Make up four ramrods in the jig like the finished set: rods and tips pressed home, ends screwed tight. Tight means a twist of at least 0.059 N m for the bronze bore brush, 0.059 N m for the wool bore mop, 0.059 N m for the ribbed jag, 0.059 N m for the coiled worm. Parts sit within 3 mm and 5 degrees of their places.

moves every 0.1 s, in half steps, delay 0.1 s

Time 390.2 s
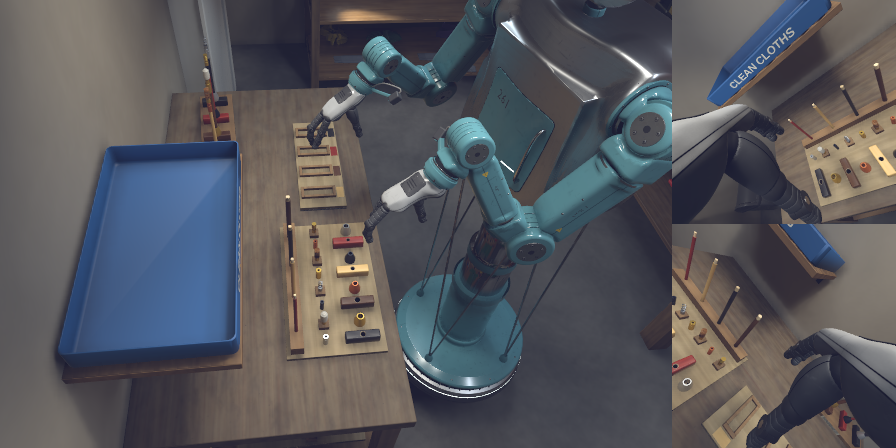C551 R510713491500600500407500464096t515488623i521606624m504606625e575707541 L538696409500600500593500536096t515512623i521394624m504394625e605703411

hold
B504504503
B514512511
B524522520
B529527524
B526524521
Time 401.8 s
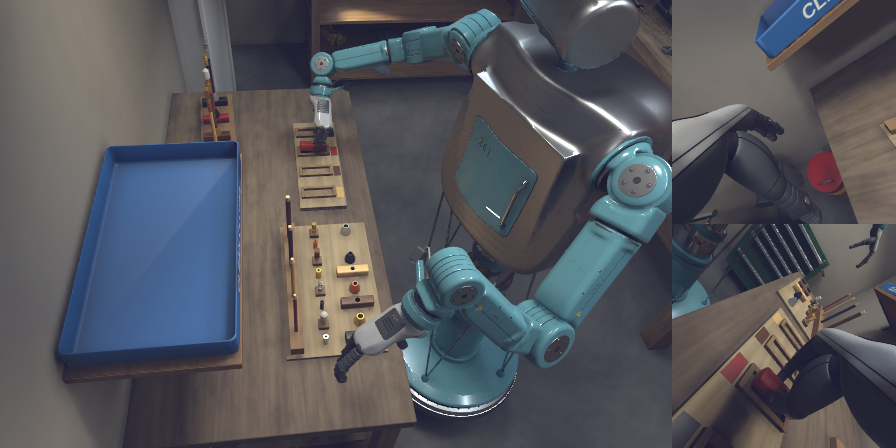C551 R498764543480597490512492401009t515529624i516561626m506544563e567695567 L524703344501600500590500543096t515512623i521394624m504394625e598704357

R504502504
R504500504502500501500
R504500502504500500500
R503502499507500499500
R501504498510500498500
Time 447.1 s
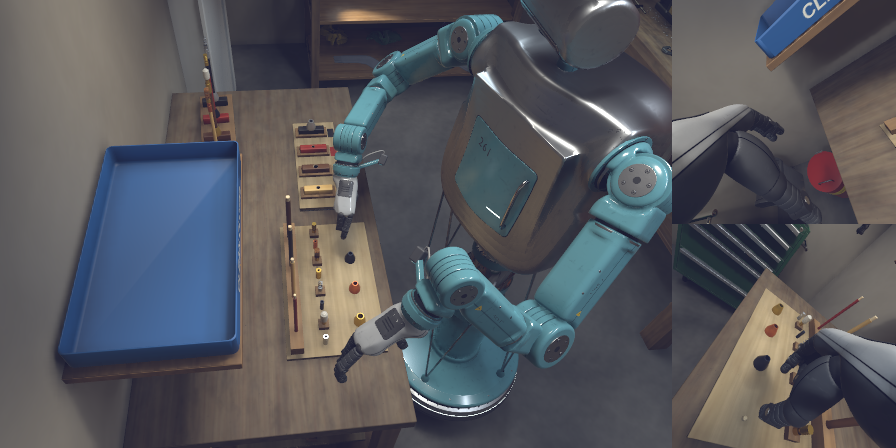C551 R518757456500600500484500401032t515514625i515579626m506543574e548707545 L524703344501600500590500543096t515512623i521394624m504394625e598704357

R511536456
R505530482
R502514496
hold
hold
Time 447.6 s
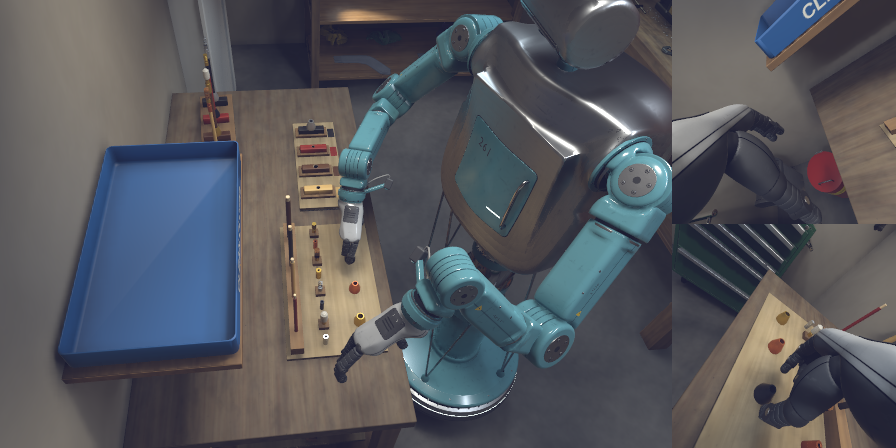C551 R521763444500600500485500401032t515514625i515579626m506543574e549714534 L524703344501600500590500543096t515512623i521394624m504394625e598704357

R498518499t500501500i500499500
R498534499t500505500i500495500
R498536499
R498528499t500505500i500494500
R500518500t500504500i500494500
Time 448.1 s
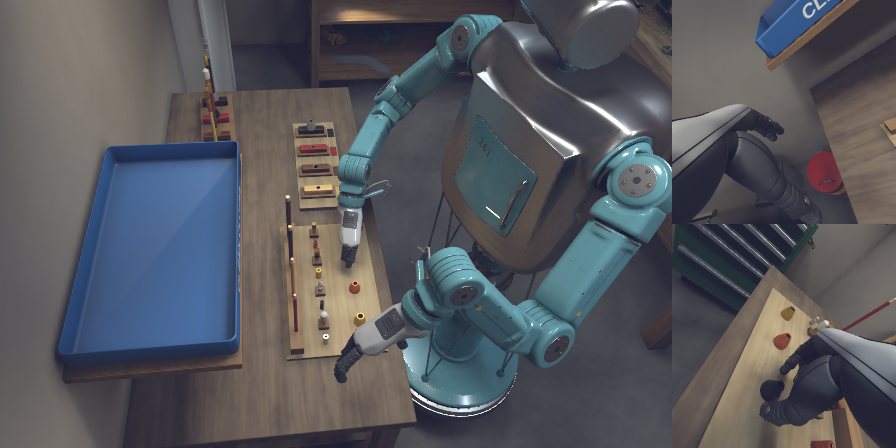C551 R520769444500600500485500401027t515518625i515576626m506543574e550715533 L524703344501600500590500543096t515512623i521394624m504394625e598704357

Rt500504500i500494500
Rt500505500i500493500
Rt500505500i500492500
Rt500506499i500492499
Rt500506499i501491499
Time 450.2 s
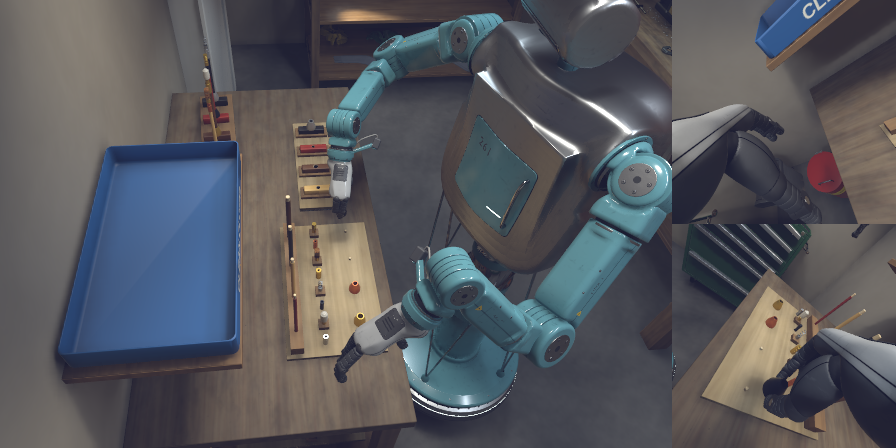C551 R514754471500600500487500401013t515526624i515563626m506544566e549698555 L524703344501600500590500543096t515512623i521394624m504394625e598704357

R471500602500498500500m500501497
R472500605500498500500
R472500605
R473500603501498498500
R471500602501496498500
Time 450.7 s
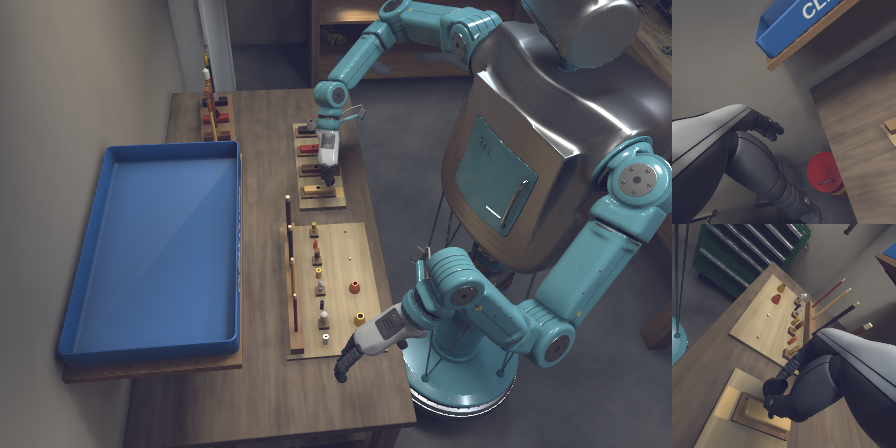C551 R505754502500600500489500401013t515526624i515563626m506545563e551675571 L524703344501600500590500543096t515512623i521394624m504394625e598704357

R471500602502496501500
R473498603
R473498603500496500500
R474500601
R475500595
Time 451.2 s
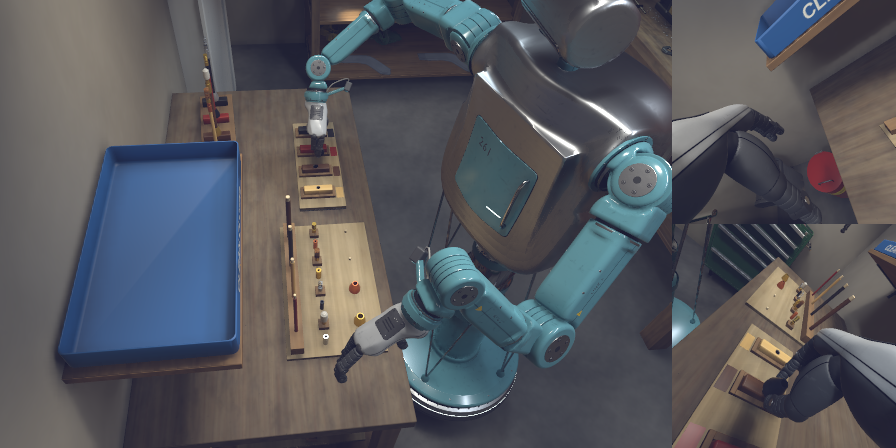C551 R498753527500600500492500400013t515526624i515563626m506545563e552667573 L524703344501600500590500543096t515512623i521394624m504394625e598704357

R479500577502498501500
R486498554
R494500526
R498500508501500498500
hold
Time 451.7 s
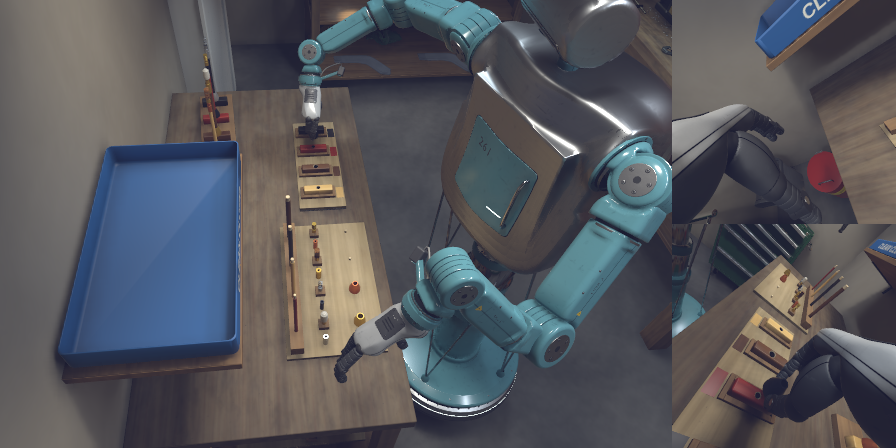C551 R494753542500600500493500400013t515526624i515563626m506545563e553669573 L524703344501600500590500543096t515512623i521394624m504394625e598704357

hold
R500520500498500504500
R501538498495500506500
R500544496495500506500
R499536497
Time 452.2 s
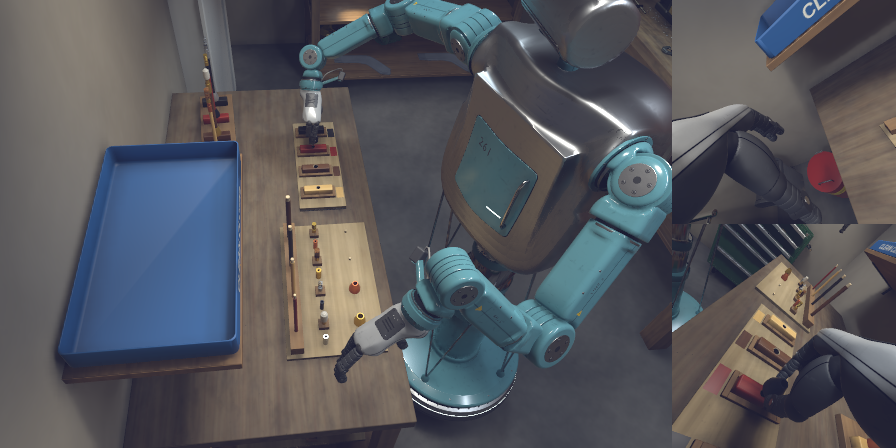C551 R495759542498600498493497400013t515526624i515563626m506545563e554674572 L524703344501600500590500543096t515512623i521394624m504394625e598704357

R501524498
R500512500
R500506500
hold
R500502500
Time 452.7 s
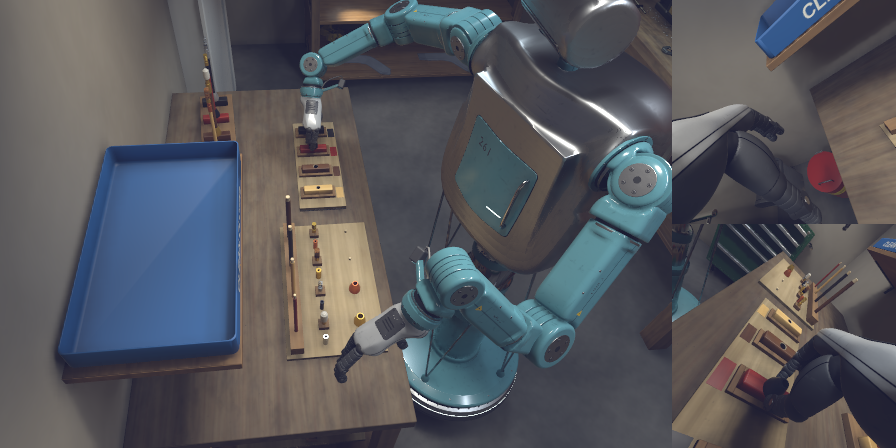C551 R494763542497600497493497400013t515526624i515563626m506545563e555680570 L524703344501600500590500543096t515512623i521394624m504394625e598704357

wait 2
Rt500505499i501494498
Rt500499500i500499500
Ri500501500
Rt500499500i500502500
Rt500498500i500502500
Rt500497500i500503500
Rt500492500i500511499m500499504
Rt500488500i500514499
Rt500491500m500498508
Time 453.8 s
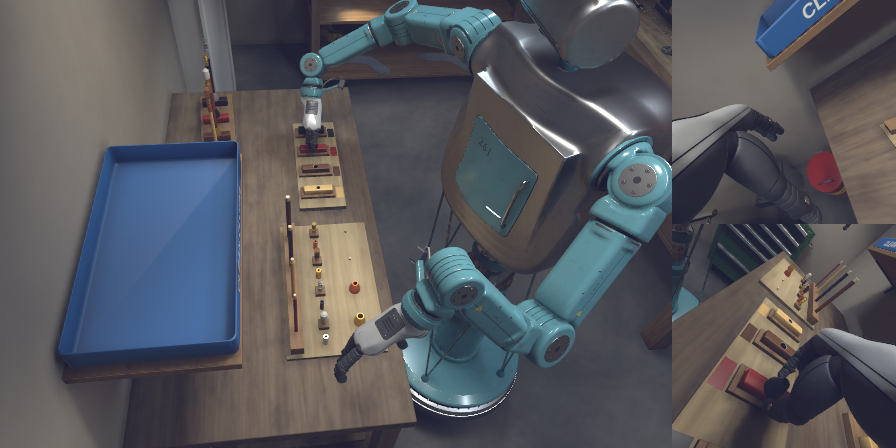C551 R494763542497600497493497400027t515517624i515574625m506544566e555680570 L524703344501600500590500543096t515512623i521394624m504394625e598704357

Rt500496500m500499507
Rt500501500m500500506
hold
Rt500501500m500501502
R500498500
R502482501
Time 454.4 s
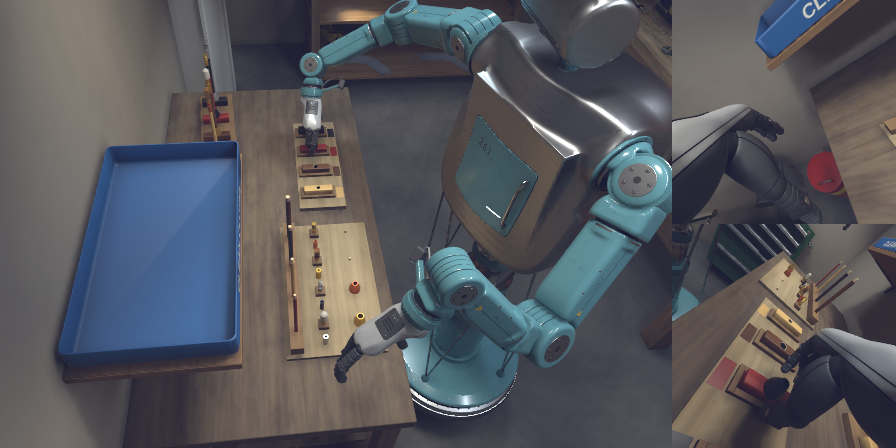C551 R494763542497600497493497400033t515514624i515580625m506543573e555680570 L524703344501600500590500543096t515512623i521394624m504394625e598704357

R502456501
R507450477e495436520
R516464437e491444513
R522482403501502498500
R524494394
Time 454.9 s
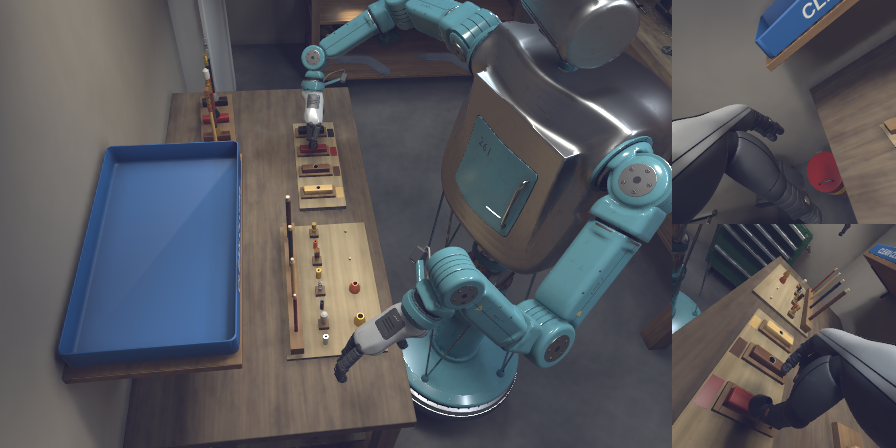C551 R496755536496600498493497400033t515514624i515580625m506544574e554669574 L524703344501600500590499543096t515512623i521394624m504394625e598704357

R523500391
R523502391498502499500
R524504389
R524504389501502498500
R523502391
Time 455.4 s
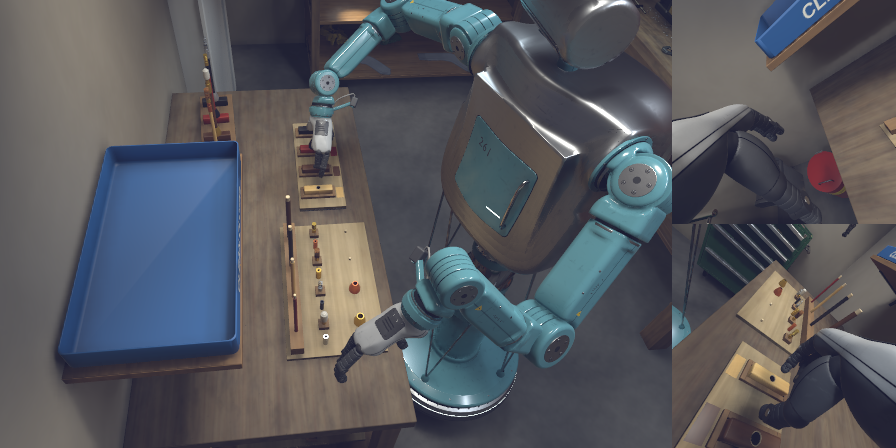C551 R503755507498600498492498400033t515514624i515580625m506544574e551673571 L524703344501600500590500543096t515512623i521394624m504394625e598704357

R523502391500502500500
R523502391498504499500
R523502391
R523502391500502500500
R523504391500502500500
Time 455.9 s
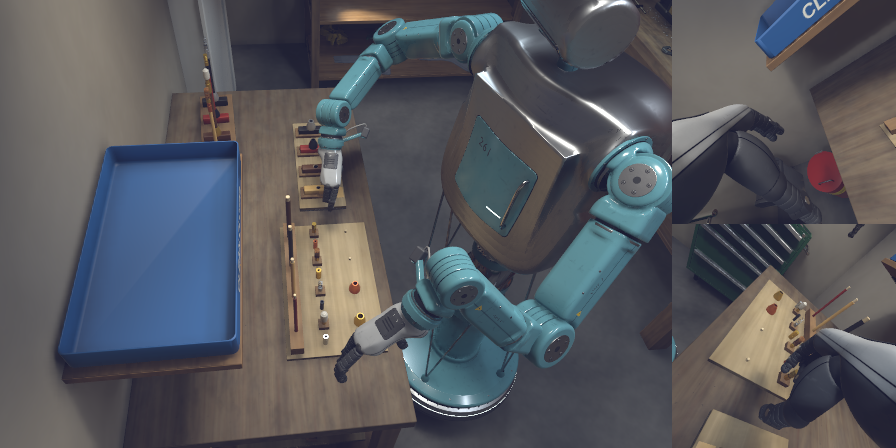C551 R509755477499600499490498401033t515514624i515580625m506544574e548692560 L524703344501600500590500543096t515512623i521394624m504394625e598704357

R523504391500502500500
R525504392501502498500
R525502392
R523502391500502500500
R523502391
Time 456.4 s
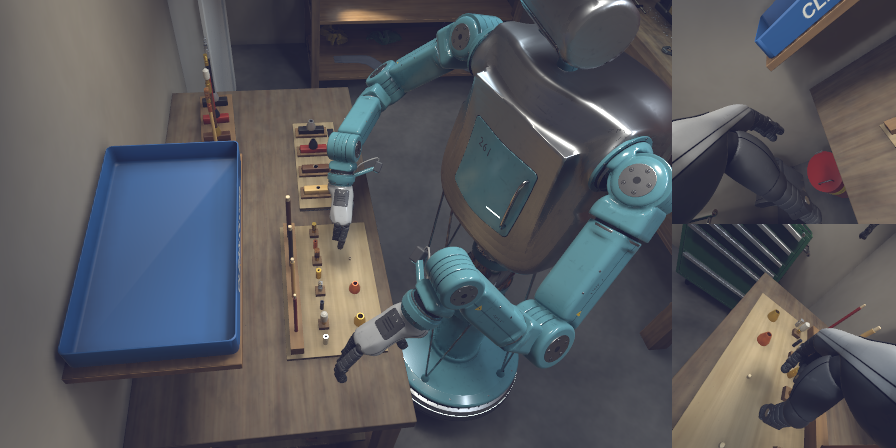C551 R515756447499600499488499401033t515514624i515580625m506544574e544709538 L524703344501600500590500543096t515512623i521394624m504394625e598704357

R525502392500502500500
R525502392500502500500
R523504391500502500500
R523506393500502500500
R524508394500502500500
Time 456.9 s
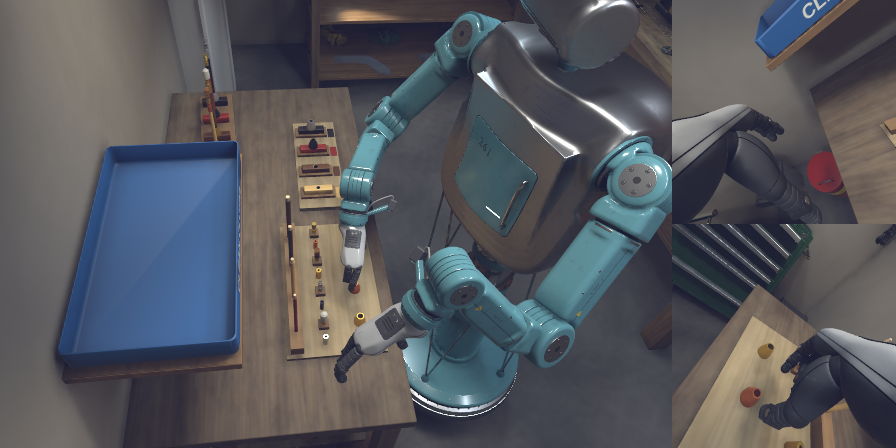C551 R522757418500600500486500401033t515514624i515580625m506544574e543716510 L524703344501600500590500543096t515512623i521394624m504394625e598704357

R521516414500502500500
R512532450
R504534479
hold
hold
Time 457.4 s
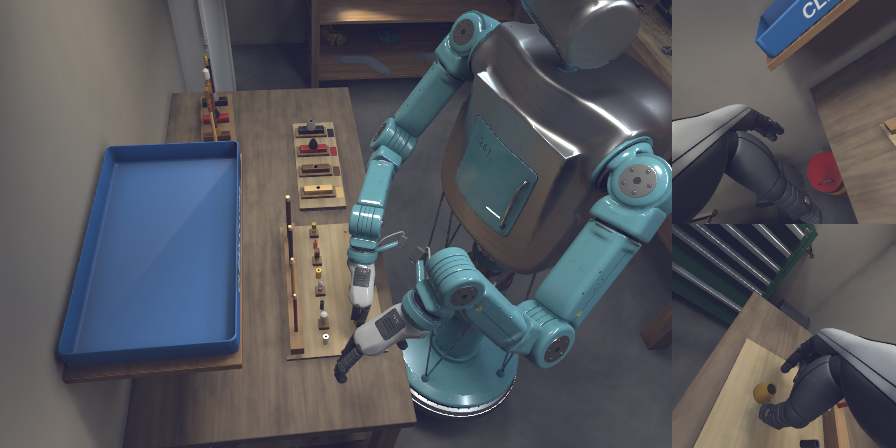C551 R526763399500600501485501401033t515514624i515580625m506544574e546716492 L524703344501600500590500543096t515512623i521394624m504394625e598704357

hold
R500520500t500505500i500495500
R498536499
R498538499i500495500
R500528500t500504500i500495500
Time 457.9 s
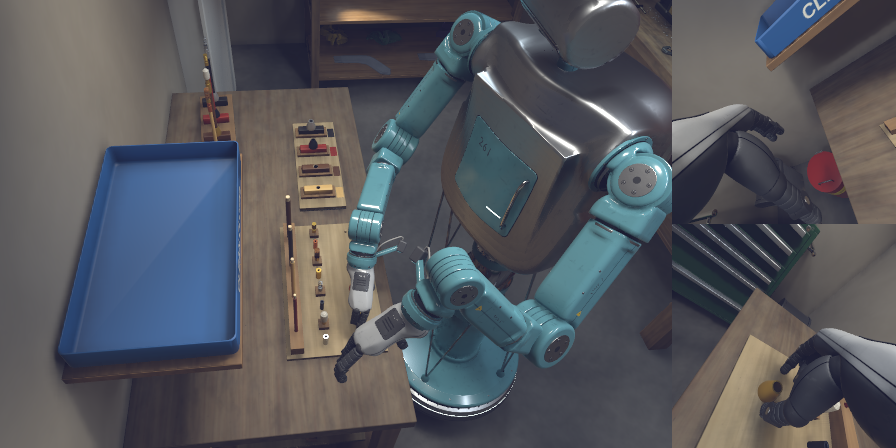C551 R526767399500600501485501401028t515517624i515576625m506544574e547717492 L524703344501600500590500543096t515512623i521394624m504394625e598704357

R500516500t500504500
Ri500496500
R499506502t500504500i500496500
Rt500504500i500495500
Rt500505500i500495500
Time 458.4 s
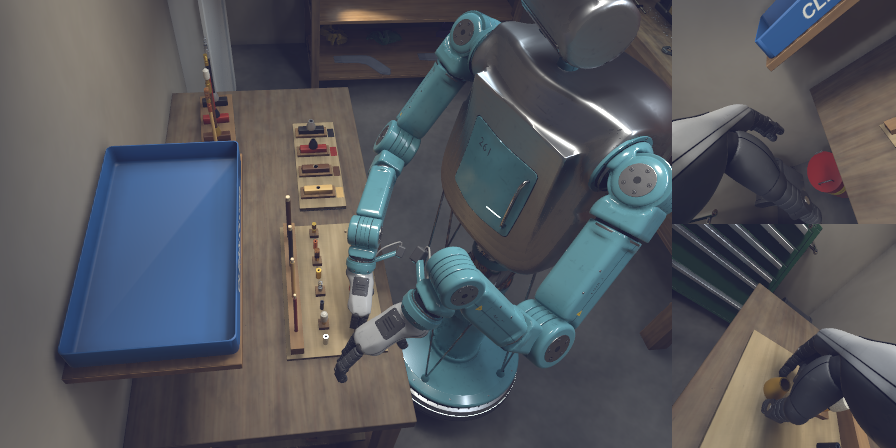C551 R525770399500600500485500401023t515520624i515572625m506544574e547717491 L524703344501600500590500543096t515512623i521394624m504394625e598704357

Rt500505500i500495500
Rt500505500i500494500
Rt500505500i500494500
Rt500505500i501493500
Rt500505500i501492500
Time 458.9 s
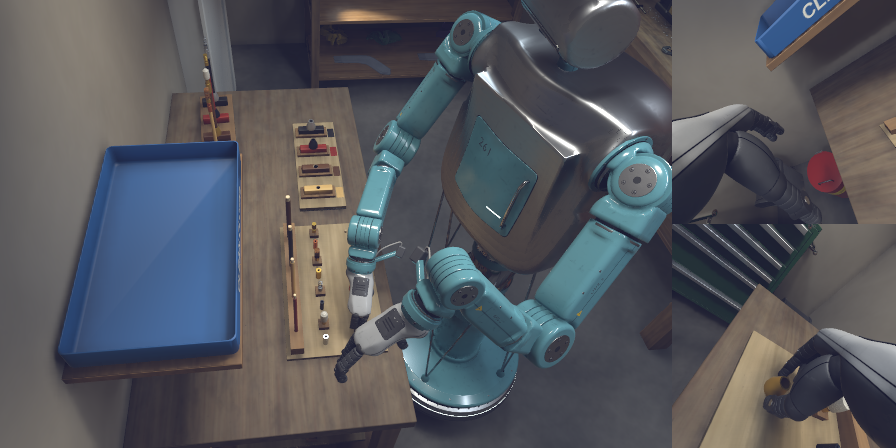C551 R525770398500600499485499401015t515526625i515568626m506544574e547717491 L524703344501600500590500543096t515512623i521394624m504394625e598704357

Rt500500499i501491499
R499504506t500500499
R499482506t500506499i501492498
R498454508t501512498i502490497m500500497
R495426518t501516496i502489496
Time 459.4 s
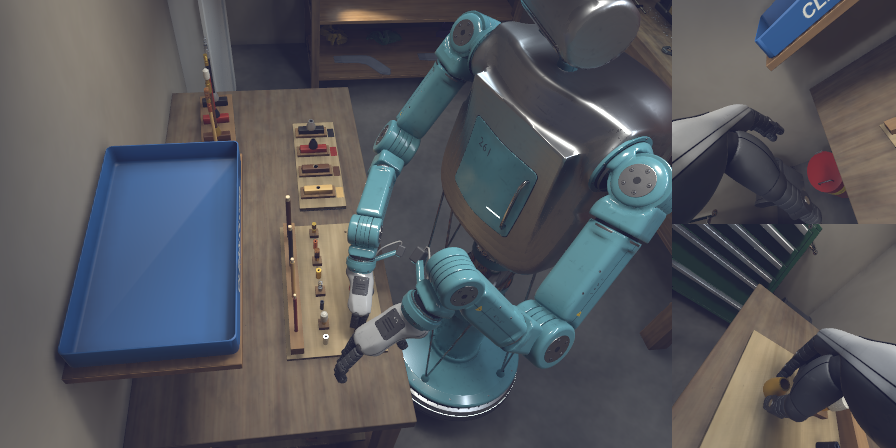C551 R526769399500600500485500401014t515525625i515563626m506544574e547717492 L524703344501600500590499543096t515512623i521394624m504394625e598704357

R492420538t501515496m500500497
R484444568t501514497i501488497m500500497
R478476592500498500500t501512497m500500497
R477496605501496498500m500500497
R474500605
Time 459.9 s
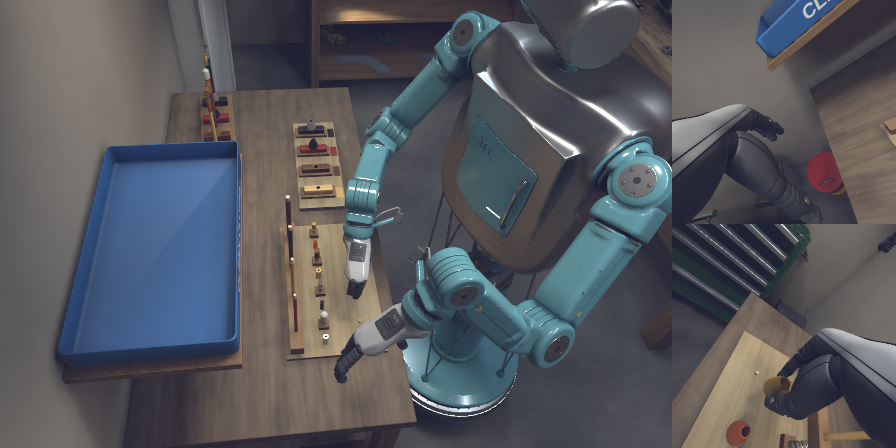C551 R522754413500600500485500401012t515528625i515564626m507544569e543716506 L524703344501600500590500543096t515512623i521394624m504394625e598704357

R473500603500498500500i502487496m500500497
R475500604500498500500
R477500605
R477500605503498499500m500500497
R475500604
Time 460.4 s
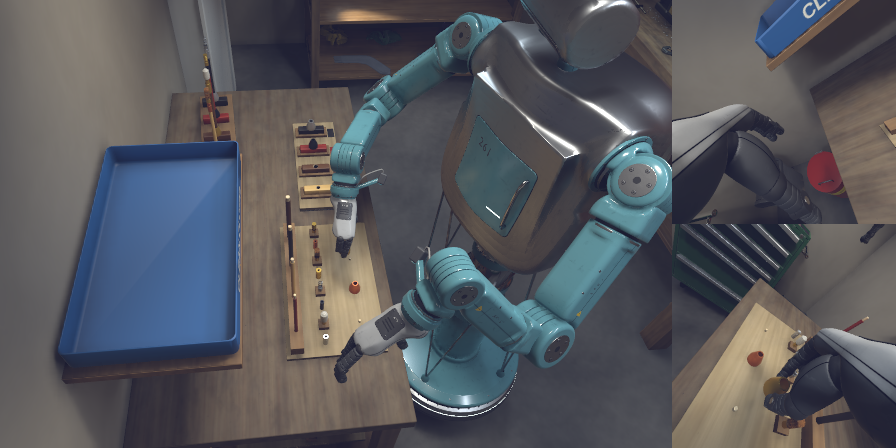C551 R516754441500600500487500401012t515527625i515564626m507544566e543711532 L524703344501600500590500543096t515512623i521394624m504394625e598704357

R473500603500498500500
R475500604500496500500
R475500604
R475500604
R475500604500498500500e517440560
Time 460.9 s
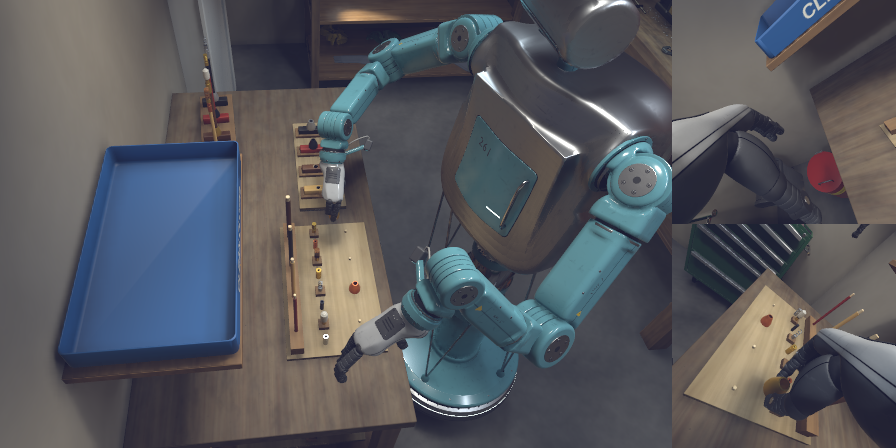C551 R509754469500600500490500401012t515527625i515564626m507544563e545697554 L524703344501600500590500543096t515512623i521394624m504394625e598704357

R474500605e517442551
R474500605501498498500
R475498604501498498500
R476498602500498500500
R476500602500498500500
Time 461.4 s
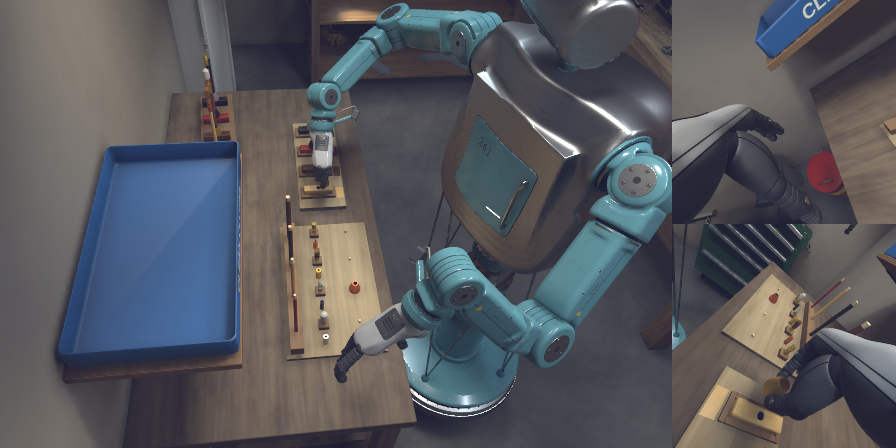C551 R502753500500600500492500400012t515527625i515564626m507544563e550678569 L524703344501600500590500543096t515512623i521394624m504394625e598704357

R476500597
R481500578502498501500
R488500555
R495500529
R498500508501498498500
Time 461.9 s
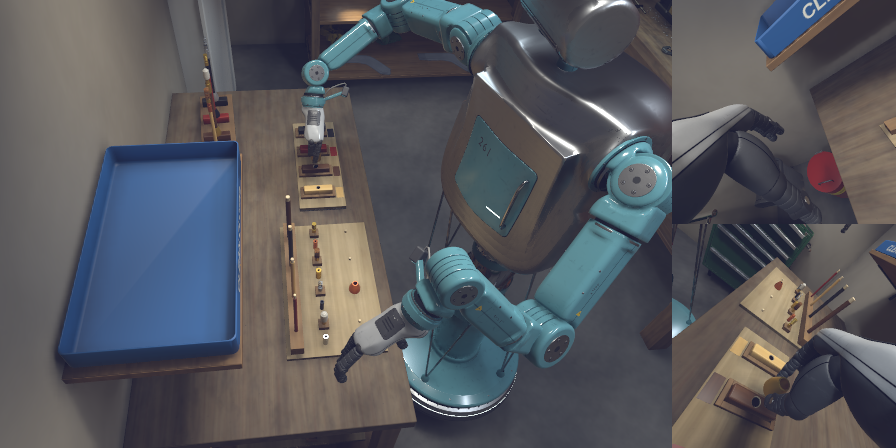C551 R497753520499600500493500400012t515527625i515564626m507544563e551672572 L524703344501600500590500543096t515512623i521394624m504394625e598704357

R500500500
hold
hold
hold
R501520498501500503500
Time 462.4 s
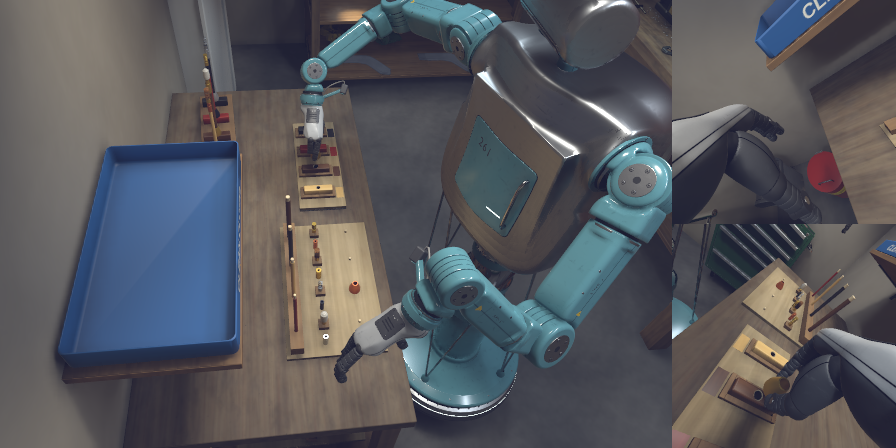C551 R497753521500600500494500400012t515527625i515564626m507544563e551672572 L524703344501600500590500543096t515512623i521394624m504394625e598704357

R502538496502500505500
R502542496503500504500
R501534498
R500522500
R500514500
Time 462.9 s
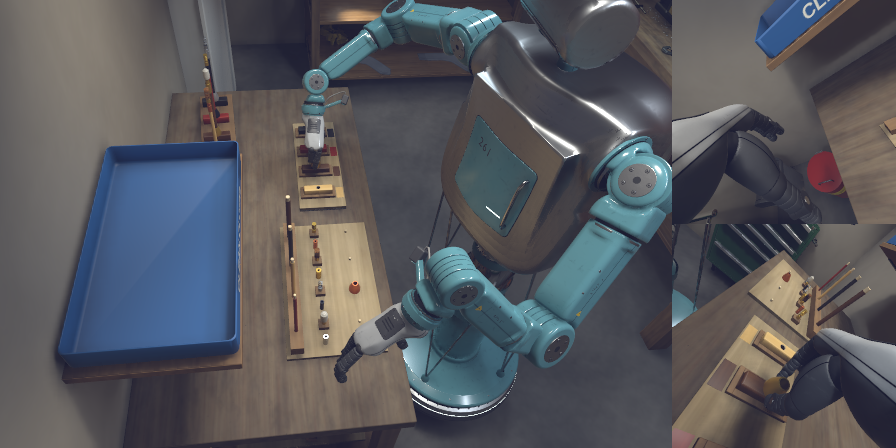C551 R497762521498600502494502400012t515527625i515564626m507544563e553679570 L524703344501600500590500543096t515512623i521394624m504394625e598704357

R500506500
hold
R502504501
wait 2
R500502500
R500500500
R501500503
hold
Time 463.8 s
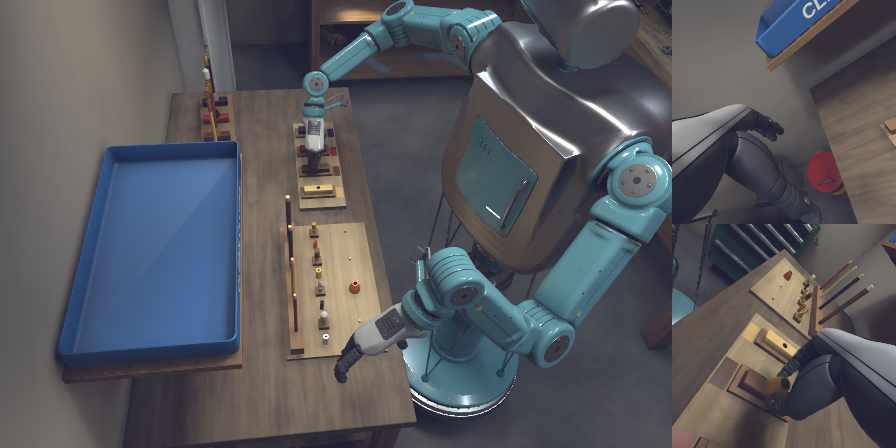C551 R497763521498600502494502400012t515527625i515564626m507544563e553681569 L524703344501600500590500543096t515512623i521394624m504394625e598704357

R501502503
hold
R500504500
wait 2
Rt501510498i501491498m500501499
Rt500503499i500497499m500501500
R500502500t500499500i500501500m500499500
Rt500499500i500501500m500499501
Rt500498500i500502500
Rt500498500i500502500
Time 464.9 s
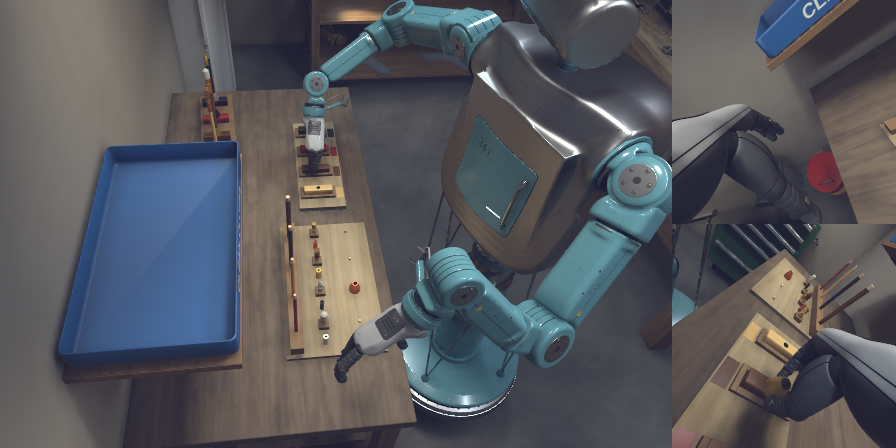C551 R497763521498600502494502400015t515525625i515565626m507544563e553681570 L524703344501600500590500543096t515512623i521394624m504394625e598704357

Rt500495500i500507500m500500501
Rt500491500i500511500m500500504
Rt500489500i500512500m500500506
Rt500493499i500508499m499500506
Rm499500506
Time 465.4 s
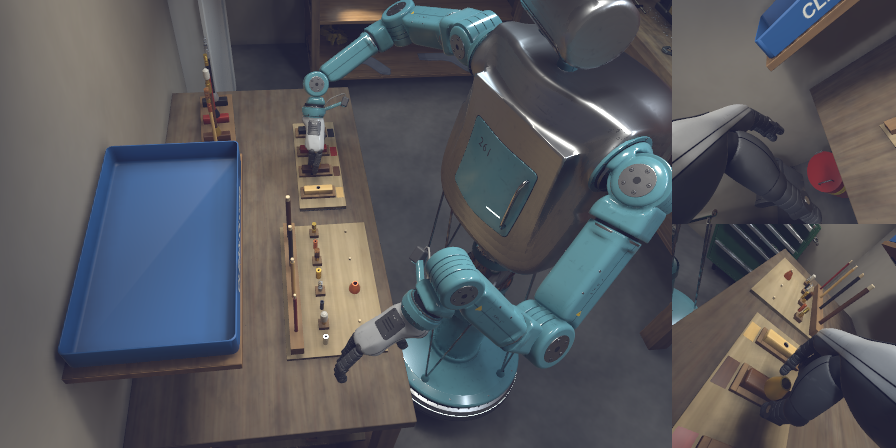C551 R497763521498600502494502400031t515515625i515578626m507544568e553681569 L524703344501600500590500543096t515512623i521394624m504394625e598704357

Rm500500505
Rm500500503
hold
R500494500
R500472500
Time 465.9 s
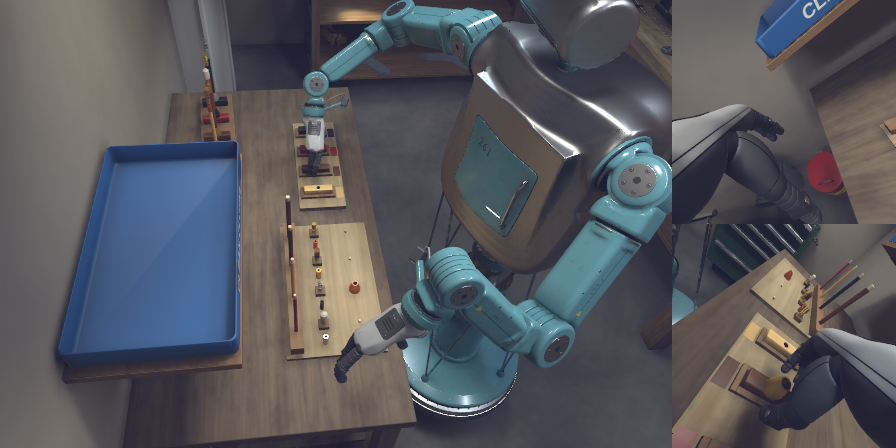C551 R497763521498600502494502400033t515514624i515580625m506544574e553681569 L524703344501600500590500543096t515512623i521394624m504394625e598704357

R502452492
R511456461
R522470426498502499500
R527486406
R526498399500504500500
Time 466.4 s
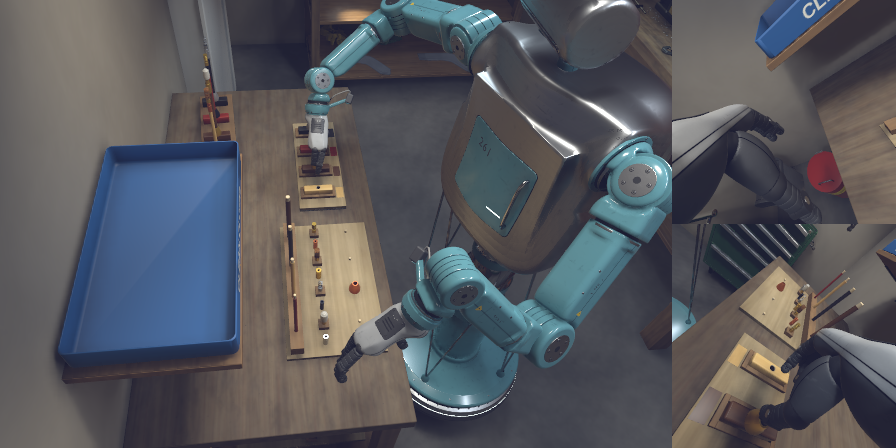C551 R500754510498600502493502400033t515513624i515580625m506544574e551674571 L524703344501600500590500543096t515512623i521394624m504394625e598704357

R527504397
R527504397498502499500
R527504397498502499500
R527502397498504499500
R527502397
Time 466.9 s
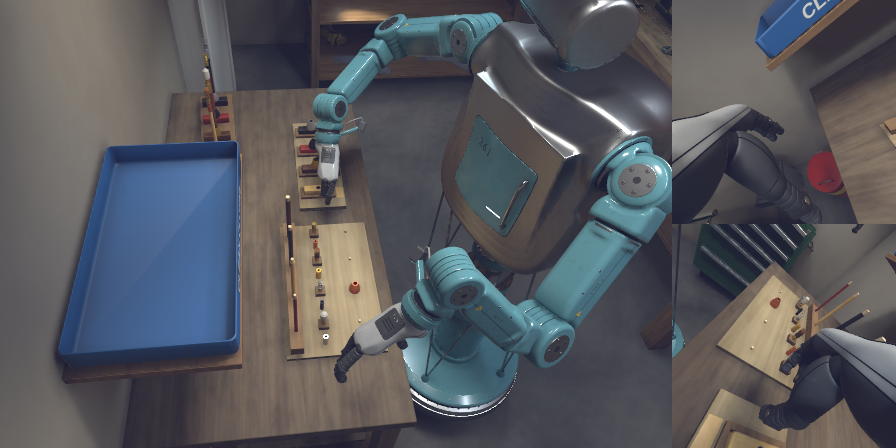C551 R507755483499600502491501400033t515513624i515580625m506544574e549688563 L524703344501600500590500543096t515512623i521394624m504394625e598704357

R527504397498502499500
R526504399498504499500
R526504399
R527504397500502500500
R527504397500502500500
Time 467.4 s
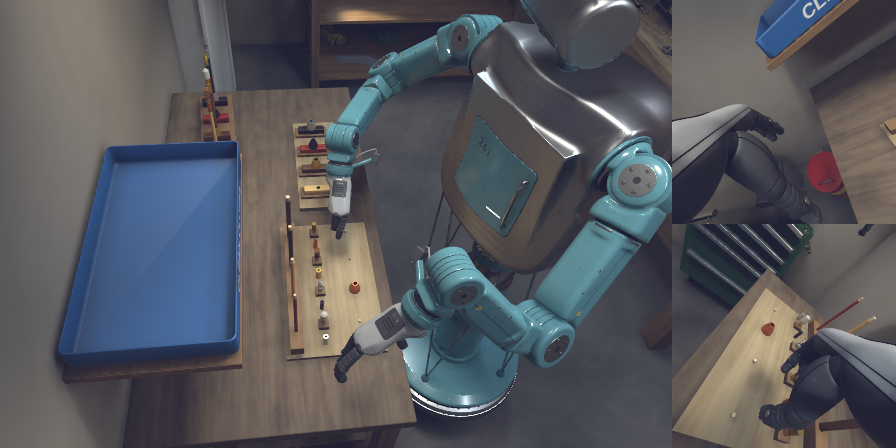C551 R514756455500600501488501401033t515513624i515580625m506544574e546705546 L524703344501600500590500543096t515512623i521394624m504394625e598704357

R527504397
R528504400498504499500
R527508402
R523514409
R517528439
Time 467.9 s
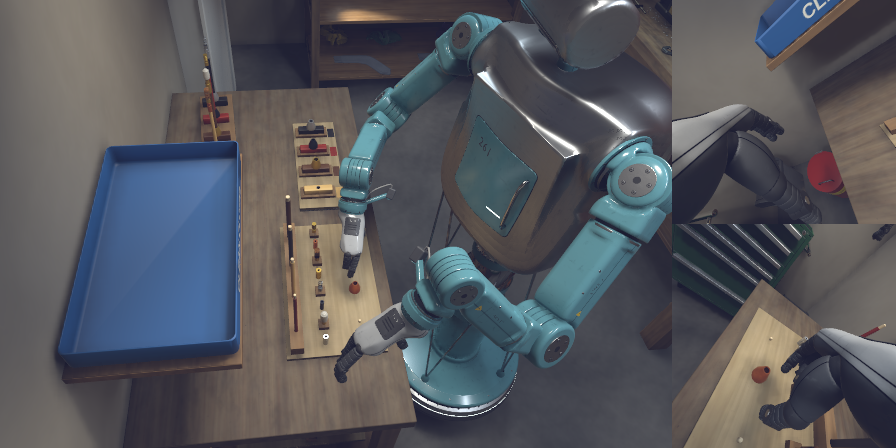C551 R522758428500600501486501401033t515513624i515580625m506544574e545715522 L524703344501600500590500543096t515512623i521394624m504394625e598704357

R508536471499502502500
R504526491
hold
hold
hold
R497518501t500505500i500495500
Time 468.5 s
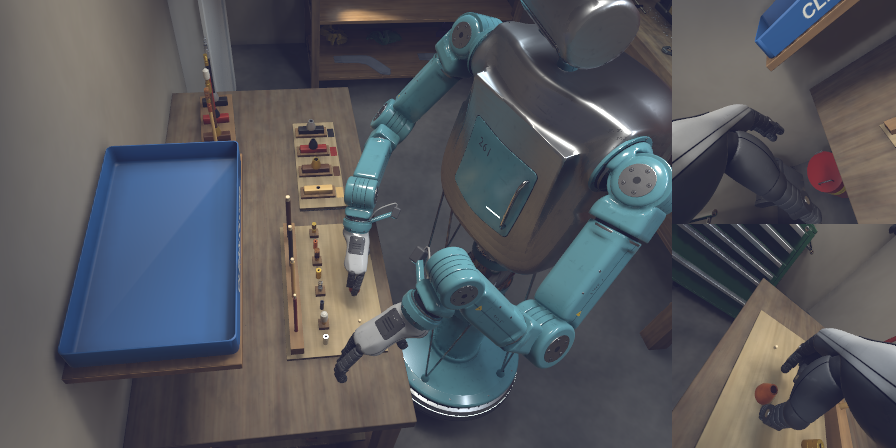C551 R523763422500600500485500401033t515513624i515580625m506544574e547718514 L524703344501600500590500543096t515512623i521394624m504394625e598704357

R496534500
R498536499i500495500
R501528498t500504500i500495500
R500516500
R500506500t500503500i500496500
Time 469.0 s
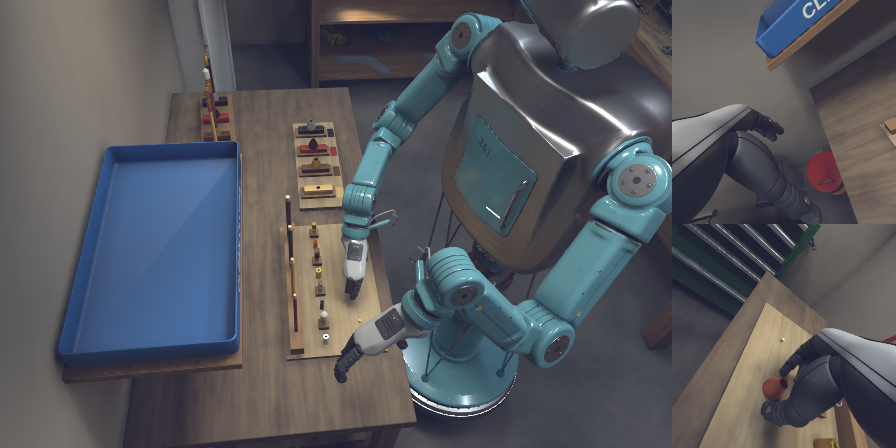C551 R523770421500600500485500401026t515518624i515574625m506544574e548719513 L524703344501600500590500543096t515512623i521394624m504394625e598704357

R501506503501500498500t500503500i500496500
Ri500496500
Rt500503500i500495500
Rt500503501
Rt500503501i500494500
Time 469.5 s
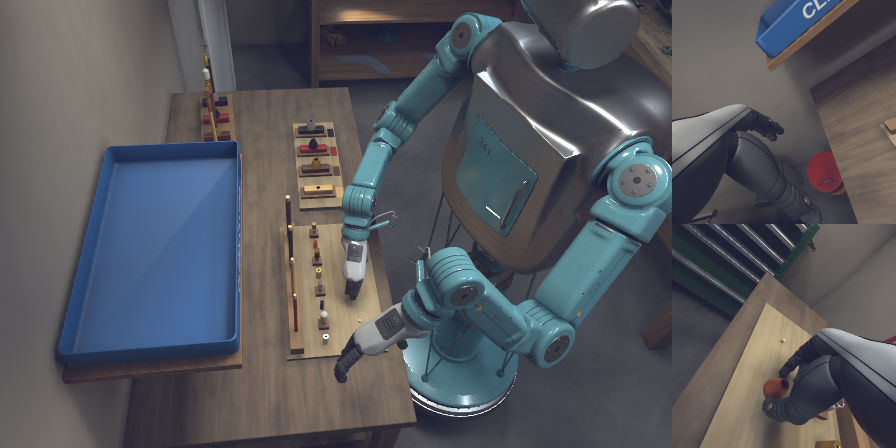C551 R523770421500600499485499401021t515522624i515572625m506544574e548719513 L524703344501600500590500543096t515512623i521394624m504394625e598704357

Rt500504500i501494500
Rt500505500i501494500
Rt500505500i501493500
Rt499500500
R500504504t500500499i501492499
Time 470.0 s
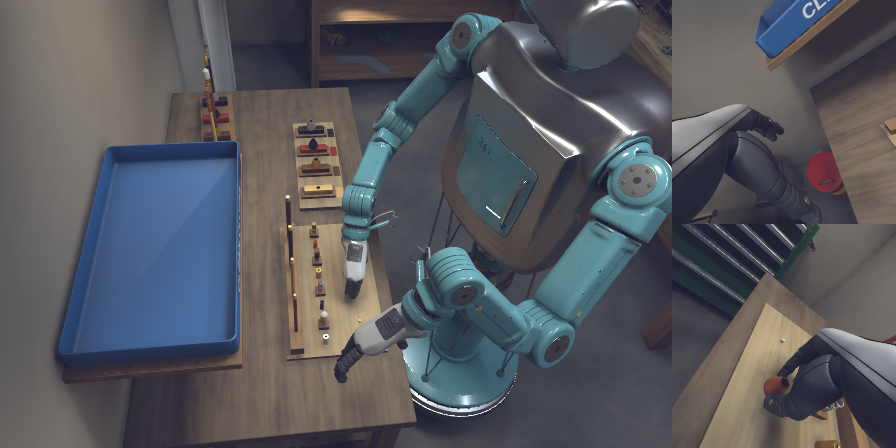C551 R523770421500600499485499401015t515526625i515568626m506544574e548719513 L524703344501600500590500543096t515512623i521394624m504394625e598704357

R500480504i501491499
R499452506t500505499i500494498
R494424521t501511498i501494498m500500499
R487420543500498500500t501513498i501491497m500500497
R479448572t501509498
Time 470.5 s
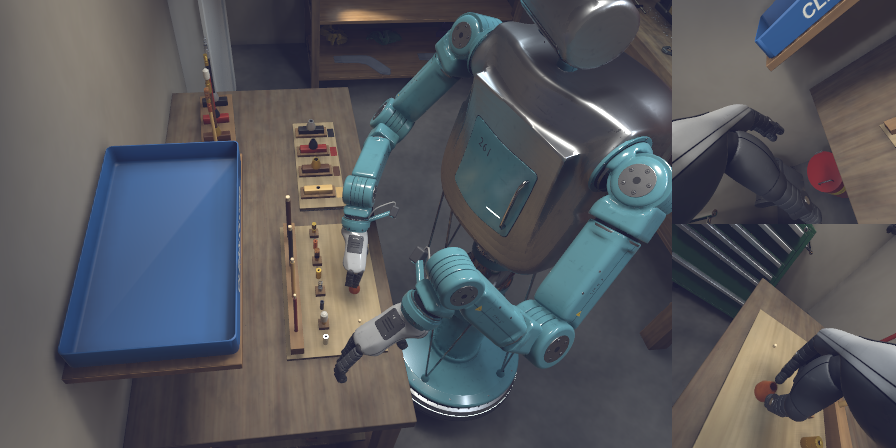C551 R522761423500600500485500401007t515529624i516559625m506544574e546717515 L524703344501600500590500543096t515512623i521394624m504394625e598704357

R471480593501496498500t499496501i499503501m500500502
R468498605t499498502i499502502m500500503
R467500606500496500500
R475500581t500503501i500498501
R488500537t500505500i500496500
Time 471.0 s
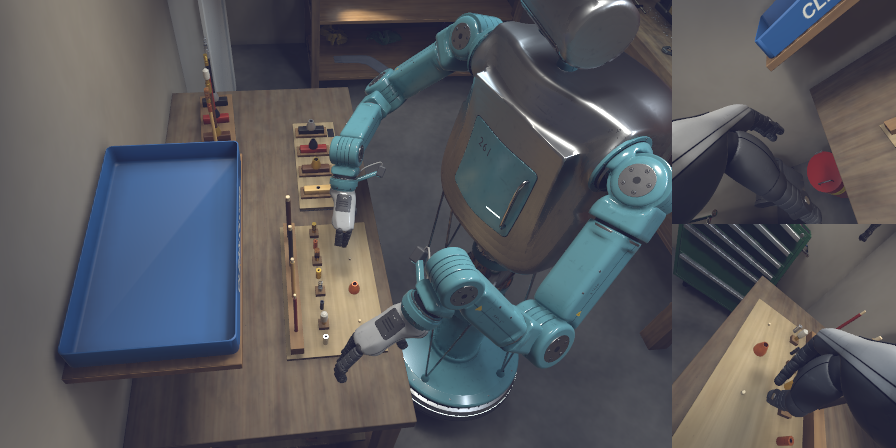C551 R515754447500600500488500401002t515533624i516556625m506544574e544709537 L524703344501600500590500543096t515512623i521394624m504394625e598704357

Rt500506500i501495500
Rt500505500
R503500490t500496500i499507500
R510502467t500489500i498513500
R520506438500502500500t500484500i499518500
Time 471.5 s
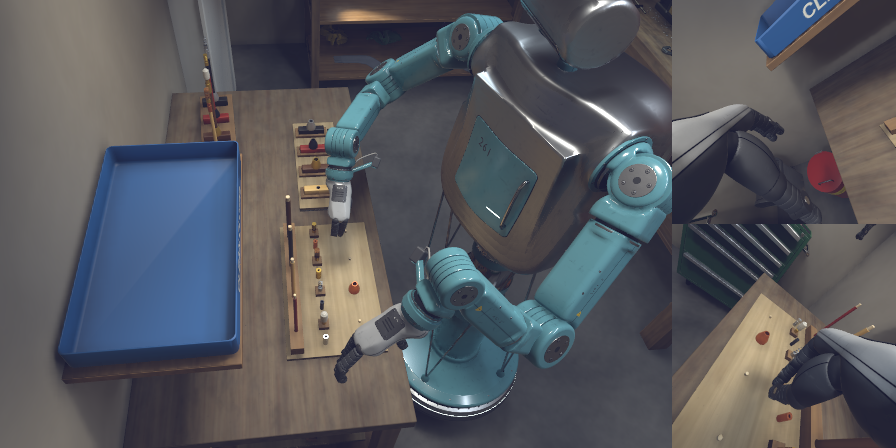C551 R514754451500600500488500401000t515538625i517553626m506544574e544707541 L524703344501600500590500543096t515512623i521394624m504394625e598704357

R528510413500504500500t500482500i499519500
R532512400500504500500t500484500i500516500
R532516400t500490500
R528524413499502502500
R518534446
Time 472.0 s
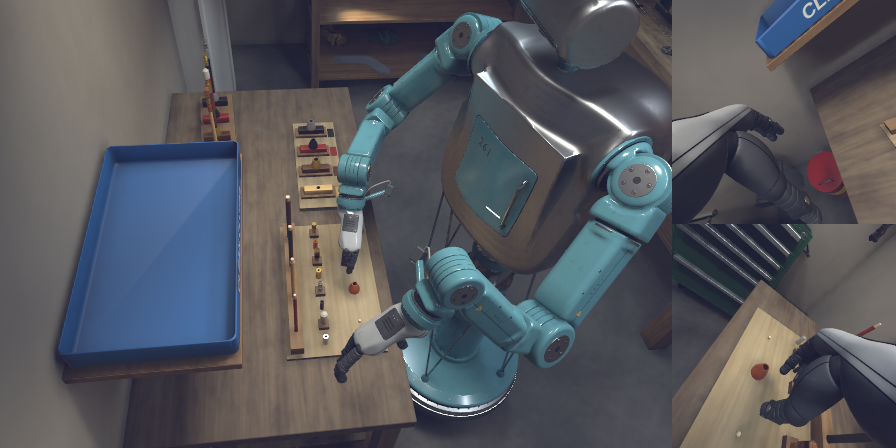C551 R521757429500600500486500401030t515516625i515578626m506544574e544715521 L524703344501600500590500543096t515512623i521394624m504394625e598704357

R508534475500502500500
R504520493
hold
hold
hold
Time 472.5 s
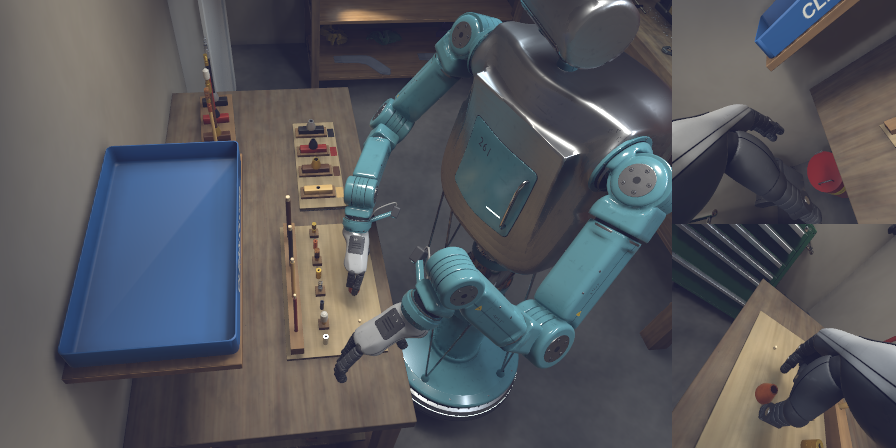C551 R523763422500600500485500401033t515514625i515579626m506544574e546718514 L524703344501600500590500543096t515512623i521394624m504394625e598704357

R498520499t500507500i500495500
R496536498
R497538496t500506500i500494500
R499528497t500505500i500493500
R500516500t500505500i500493500
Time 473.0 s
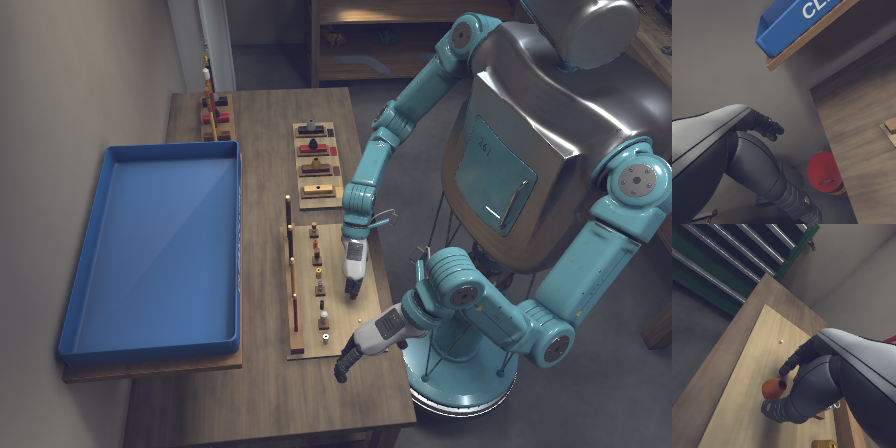C551 R523769421500600500485500401023t515521625i515574626m506544574e547719513 L524703344501600500590500543096t515512623i521394624m504394625e598704357

R499508502t500505500i500493500
Rt500505499i500492499
Rt500501499i500491499
Ri500491499
hold
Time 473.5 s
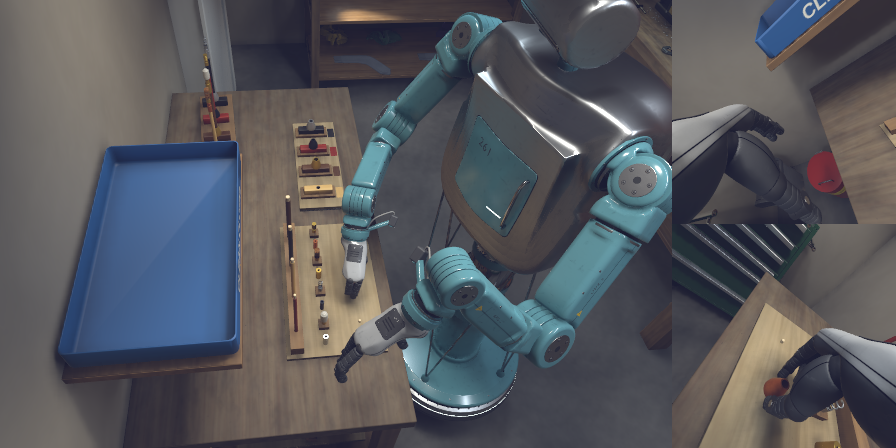C551 R523770421500600499485499401016t515524624i515566626m506544574e548719513 L524703344501600500590500543096t515512623i521394624m504394625e598704357

Rt500499500i501493499
Ri501493499
Rt500501500i501497499
Rt500506499i501494498m500500499
Rt501510498i502491497m500500497
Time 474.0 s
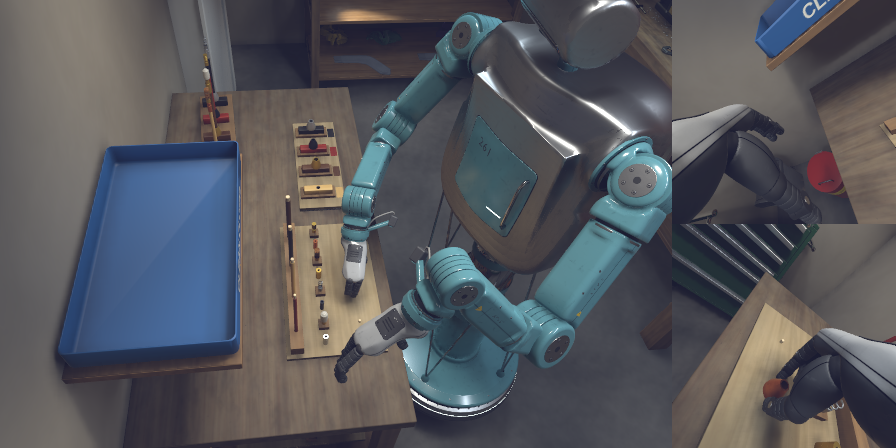C551 R523770421500600499485499401016t515523624i515563626m506544574e548719513 L524703344501600500590500543096t515512623i521394624m504394625e598704357

R501502503t501512498i502489497
R501478503t501511498i501490497m500500497
R500448504m500500497
R492424521m500500497
R487420543
